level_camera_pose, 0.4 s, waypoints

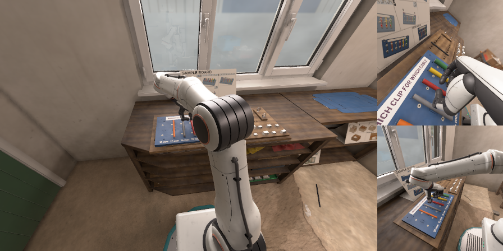R 15 502 599, 0 100 -1, 99 0 13, 6, tips 25 46 155, 25 87 156, 9 61 105, -14 57 93, -31 55 84. Base. Head -7 42. Camera 578, 0 67 74, 100 0 0
R504625400500600499599500513006t500500500i500500500m500500500r500500500l500500500 B500500500 E500500

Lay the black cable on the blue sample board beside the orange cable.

R539625412501600500599499512007l501501499
